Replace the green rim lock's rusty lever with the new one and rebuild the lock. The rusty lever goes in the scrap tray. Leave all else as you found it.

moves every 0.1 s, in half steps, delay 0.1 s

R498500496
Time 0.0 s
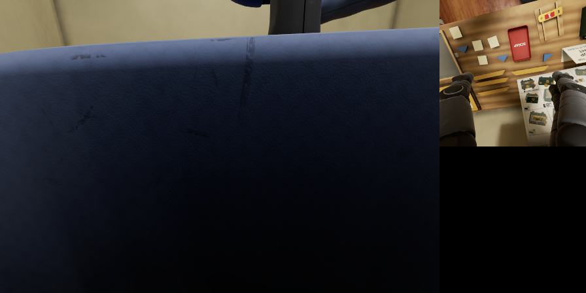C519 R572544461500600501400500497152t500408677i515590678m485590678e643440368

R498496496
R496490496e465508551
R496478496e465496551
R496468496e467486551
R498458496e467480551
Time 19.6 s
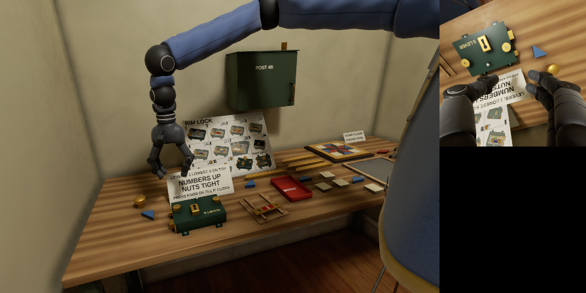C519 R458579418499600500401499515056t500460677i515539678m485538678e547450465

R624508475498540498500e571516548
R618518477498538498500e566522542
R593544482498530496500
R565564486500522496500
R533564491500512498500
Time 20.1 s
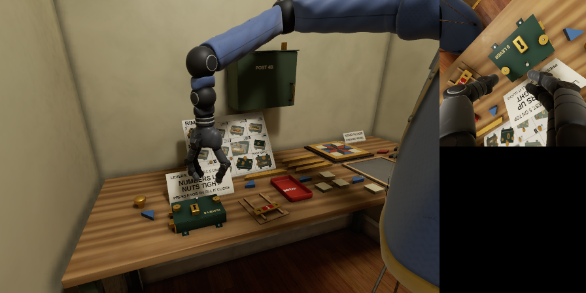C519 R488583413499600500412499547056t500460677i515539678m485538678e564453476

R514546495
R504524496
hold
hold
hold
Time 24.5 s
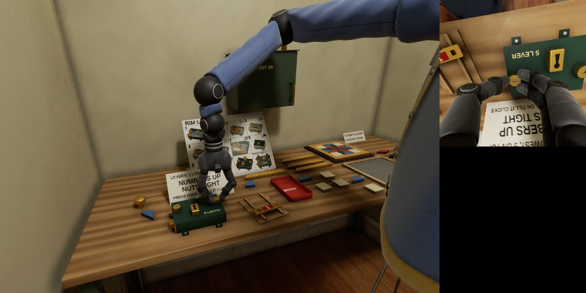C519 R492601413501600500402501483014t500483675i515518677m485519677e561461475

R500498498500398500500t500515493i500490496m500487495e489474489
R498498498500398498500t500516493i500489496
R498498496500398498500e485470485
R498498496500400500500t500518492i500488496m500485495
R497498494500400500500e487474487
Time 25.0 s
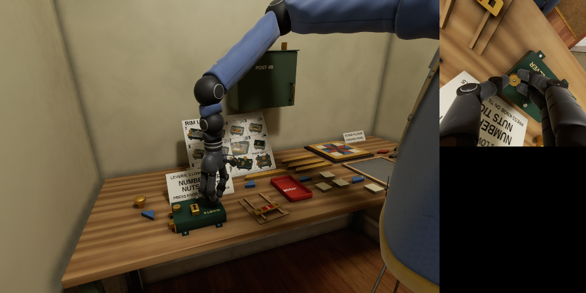C519 R492601413501600500454500411013t500483675i515517677m485519677e558452472

R497500494500398500500t500520491i500488495m500484494
R497500494500398498500e482474484
R499500494500398498500t500521490e482470482
R499500492500400498500t500522490i500488496m500483494
R499500492498400498500e482472480
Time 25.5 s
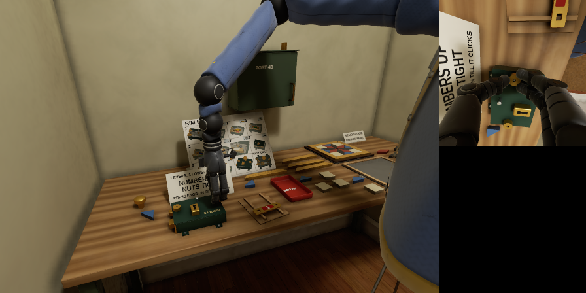C519 R491601414501600500542500409011t500483675i515515676m485518677e553444468

R501500492498398498500t500523489i500488495m500483493e482472480
R501500492500396500500e482474480
R501500492500394500500e480472476
R503500492500394498500e480470474
R503500492500394498500e477472472
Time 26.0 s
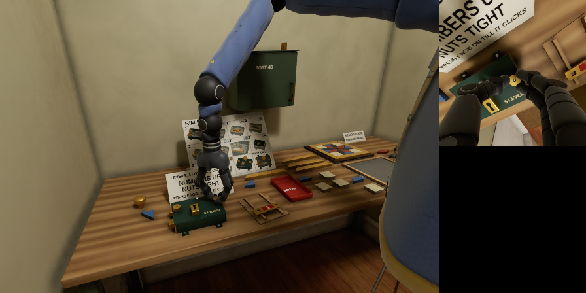C519 R491601413500600500598500480011t500483675i515515676m485518677e548435461

R503500492500394498500m500482492e480474474
R505500493500394498500t500519492i500490497m500484494e477474470
R504504496500394498500t500510496i500489496m500489496
R504504496500394498500e475478468
R504506496500398498500t500511495i500488495m500488495
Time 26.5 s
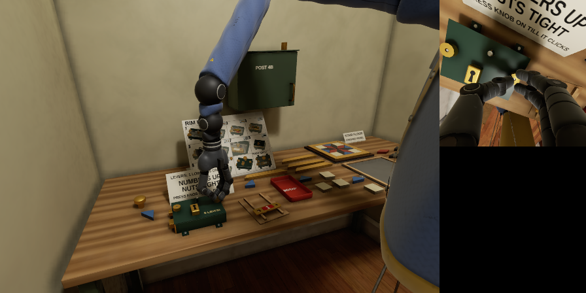C519 R491600412500600500572500569001t500491672i515515676m485514676e543426453

R504506496500398498500
R504506496500402500500t500512494i500486494m500487494e486494483
R504506498500404500500e493504495
R502506498500404498500t500514493i500485494m500485494e496510502
R502506498500420498500e496512504
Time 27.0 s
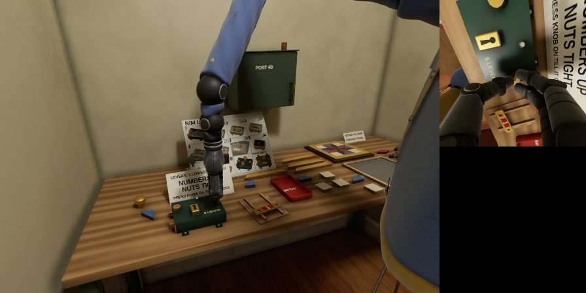C519 R492600412500600500490500600001t500491672i515515676m485514676e539421447

R502506496500458500500
hold
hold
R500502496e503516510
R500500496500500500500t500508496i500490496m500491496e510522519
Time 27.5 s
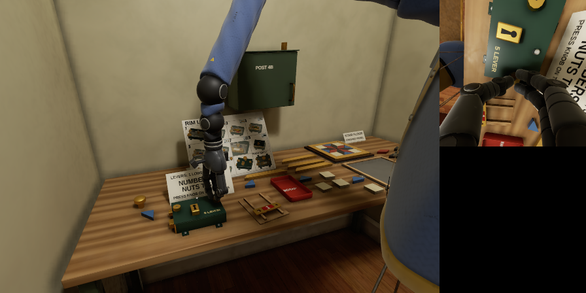C519 R492600412500600500455501589000t500491672i515515676m485514676e539421447

R500498496t500494501i500502499m500503499e514524525
R500496496t500482504i500511501m500512501e514522525
R501494494t500480504i500514502m500514502e514520523
R502496496502506500500t500482504m500512502e519532532
R500496496502538500500t500493501i500505501m500505501e526544542
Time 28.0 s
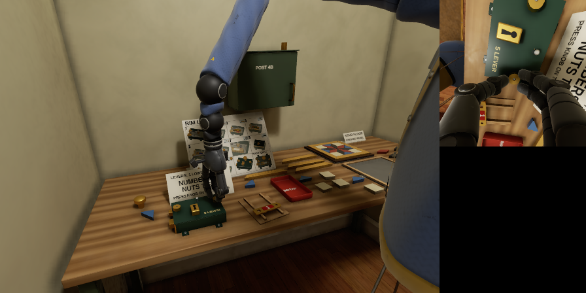C519 R492600412500600499455501589023t500477675i515523677m485523677e543424452

R500500498500570500500t500499500
R498500498500590500500
R498500498500598500500
R496498498502600502500e516536527
R498500498502600502500
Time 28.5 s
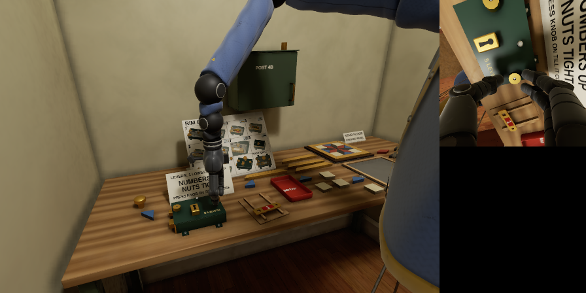C519 R492600412501600499515500599034t500471676i515527678m485528678e549434461

R498500498500600500500e514534521
R500500498500602500500
R500498498500604502500
R500498500502602502500e518536522
R500500500500600500500
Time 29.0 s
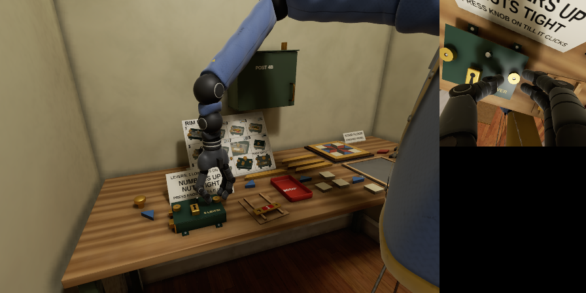C519 R491600412500600500588500547034t500471676i515527678m485528678e553443467

R500500498500602500500e514534517
R500500500500604500500
R500498500502602500500
R502500500502602500500e513534515
R502500500502602502500
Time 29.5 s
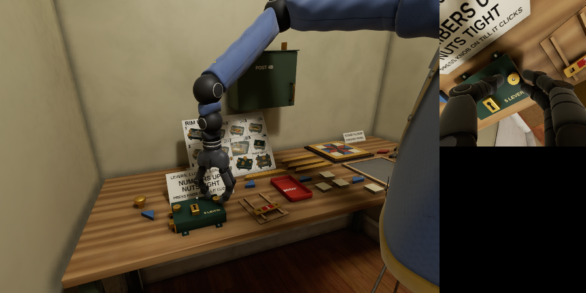C519 R491600413501600500591499459034t500471676i515527678m485528678e557452472

R502500500500602502500e515532513
R502500498500602500500
R502498498500602500500
R502498496500602500500e515536513
R504500498502602500500
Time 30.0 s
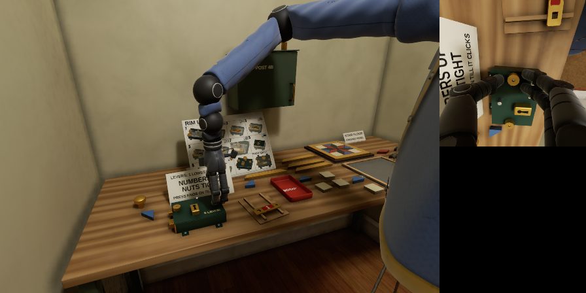C519 R492601413501600500521499402034t500471676i515527678m485528678e561460475

R502500498502602500500e511532509
R502500496500602502500e513528509
R502498496500600502500
R502498496500594500500e509518505
R502500496500592500500e502506502
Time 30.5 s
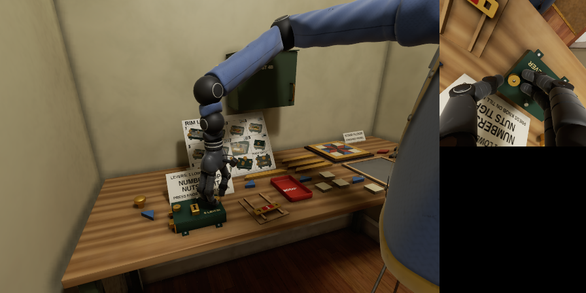C519 R492601413500600500435500424034t500471676i515527678m485528678e564467478

R502498496502594500500
R500498496502596500500
R501502494500598500500
R500498496500596502500
R502498496500582502500e507514505
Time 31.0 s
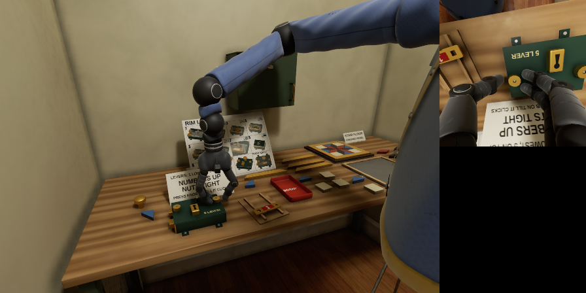C519 R492601413501600500400501501034t500471676i515527678m485528678e565473478

R502500496502546500500
hold
hold
R500498498
hold
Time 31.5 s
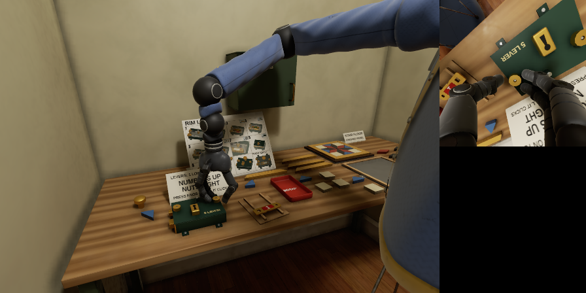C519 R492601412501600500407501538034t500471676i515527678m485528678e565474479

hold
hold
R500500498
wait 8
Rt500504500i500495500m500495500
hold
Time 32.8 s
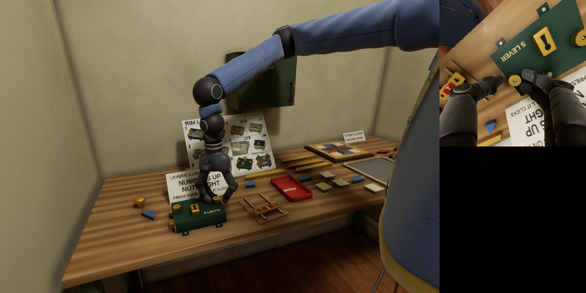C519 R492602412501600500407501538034t500471676i515527678m485527678e565474479

Rt500504500m500495500
Rt500504500i500495500m500495500
Rt500504500m500495500
Rt500504500i500495500m500495500
Rt500504500i500501500m500495500
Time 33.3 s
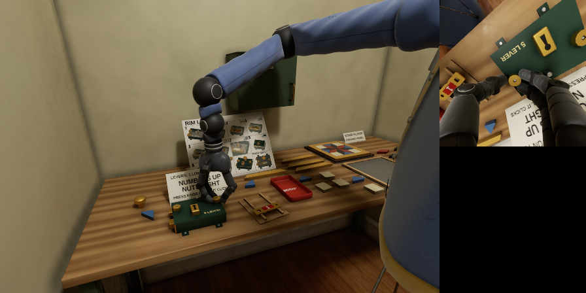C519 R492602412501600500407501538020t500478676i515521678m485520678e565474479

Rt500504501i500501500m500501500
Rt500504501m500501500
Rt500501499i500497499m500496499
Rt500510495i500489497m500487496
Rt500517491i500483494m500482493
R500498498500490500500i500485495m500484494
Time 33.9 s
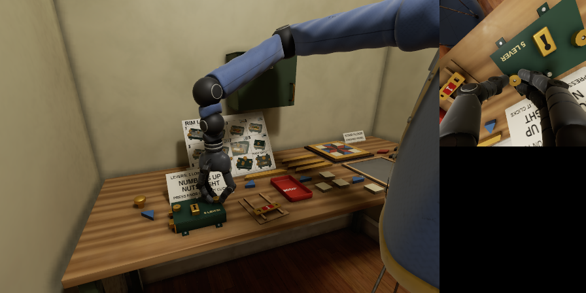C519 R492602412501600500407501538013t500482676i515519678m485518678e565474479

R500496498500454500500t500517493m500484494
R502496498500420500500
R500496498500402500500t500518492i500486495m500484494e496476498
R500496498500398498500t500520491i500484494m500482493
R500496498500398498500t500522489i500482493m500479492e491470495
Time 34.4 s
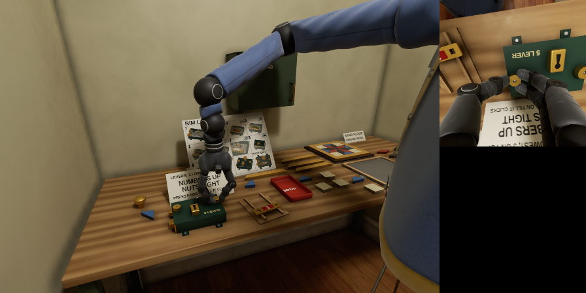C519 R492602413500600500402500481012t500483676i515517678m485517678e565471478

R500494498500398498500t500524488i500482492m500479491
R500496498500396498500
R500496496498398498500e491472493
R500494496498398498500
R500494496500398500500
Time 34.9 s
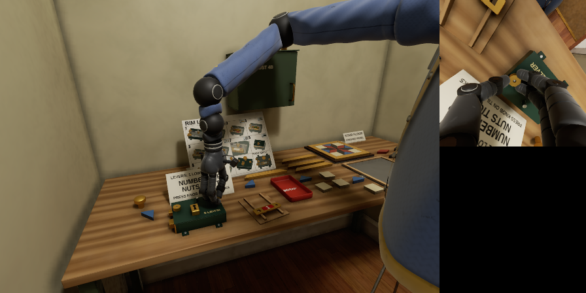C519 R492602414501600500456500410011t500483675i515516677m485516678e562464476

R499494494500398500500e487472489
R499494494500398498500
R499494494500398498500e483468486
R499494494500396500500
R501494494500396500500e485470485
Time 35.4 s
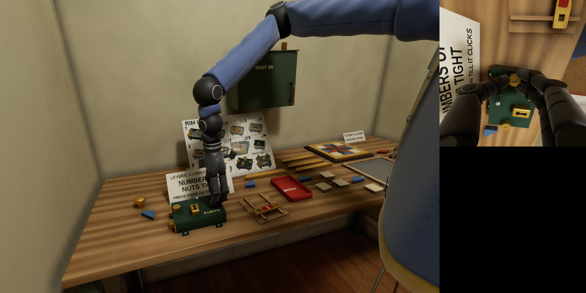C519 R491602413500600500545500411011t500483676i515516677m485516678e559456473

R501494494500398498500
R501494494500398498500e482466482
R501494494500398500500
R503494494500398500500
R503494494500398498500e482468482
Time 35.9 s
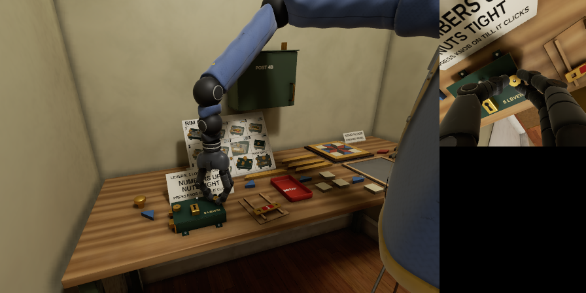C519 R491602413500600500599500483011t500483676i515516677m485516678e554448469

R503494494500398498500
R503494494500398500500
R504494496500398500500e484466477
R504494496500398500500
R504494496502396500500
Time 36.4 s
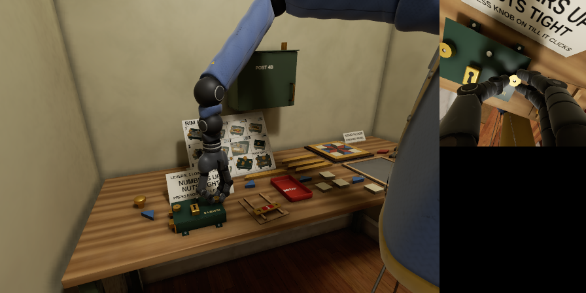C519 R491602412500600500572500569011t500483676i515516677m485516678e550439464

R504494496500398500500e482468474
R504494498500398498500
R504494498500398498500
R502494498500398500500
R502494498500410500500e484472475
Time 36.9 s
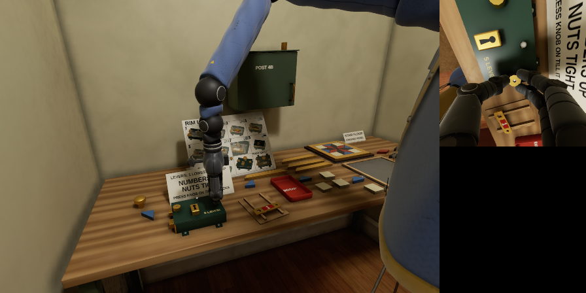C519 R492602412501600500488500599011t500483675i515517677m485516678e545430456

R502494498500448500500
R500494498
Rt500523488i500483493
Rt500518492i500488496m500484494
Rt500512495i500492497m500490496
Rt500503499i500498499m500497499e507510511
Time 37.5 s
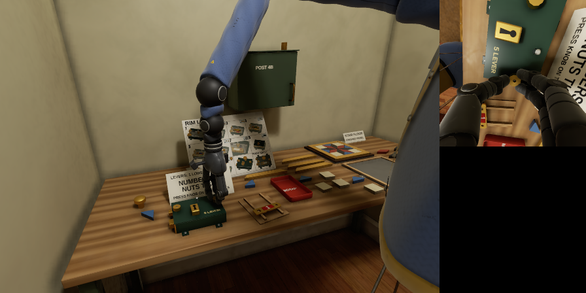C519 R492602412501600500457501590011t500483676i515517678m485516678e542427453

Rt500499500i500501500m500501500e512518519
Rt500498500i500502500m500502500e514522521
R500496498500512500500t500497500i500503500m500503500e516526523
R500496496502548500500t500495499i500505499m500506499
R500498496502582500500t500494500i500506500m500508499e526548540
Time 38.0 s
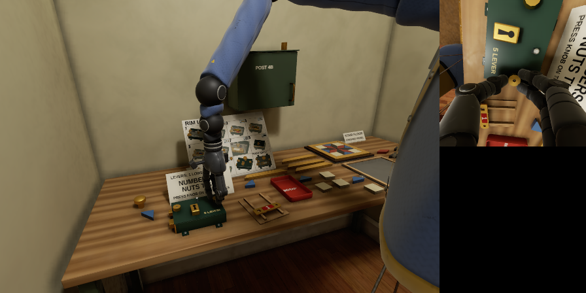C519 R492601412501600499464501593018t500479676i515520678m485520678e545430457

R498498496500598502500m500505500e539570555
R498500498500598502500
R500500500500598500500
R498498498500600500500
R498498496502602500500
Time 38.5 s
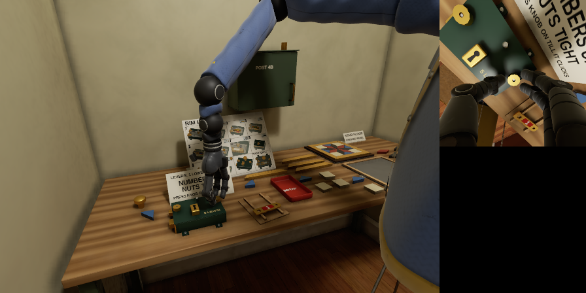C519 R491601412501600499548500587029t500474676i515525678m485526678e552443466

R498496498502600500500e514532517
R500498498500600500500
R500498500500602502500e518530516
R500498500502602502500
R500498500502600500500
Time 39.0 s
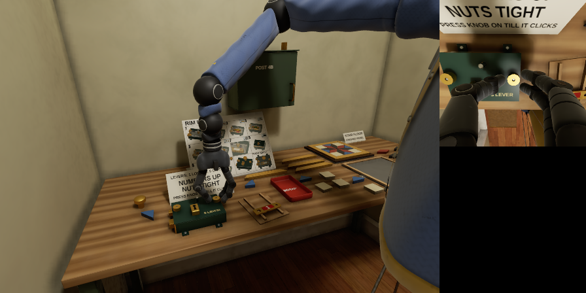C519 R491601412500600499599500514029t500474676i515525678m485526678e557451471

R500498500500602500500
R502498500500602500500e515534515
R502498500502600500500
R500498498502602502500
R502500500500602502500e515532511
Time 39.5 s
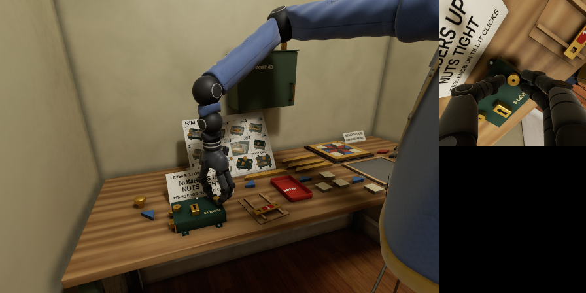C519 R491601413501600500571499430029t500474676i515525678m485526678e560459475

R502498498500600500500
R504496498500600500500
R504498496500598500500e513528509
R504498498502592500500
R500498498502592500500e502506502
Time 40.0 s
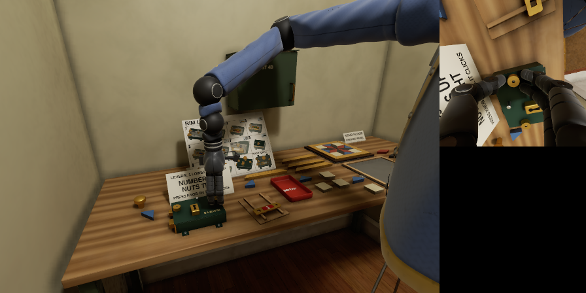C519 R492601413501600499489500401029t500474676i515525678m485526678e564467478

R502500496500596502500
R502496496500598502500e511518505
R504496498500600500500
R502498496500602500500
R501500494500602500500e509528505
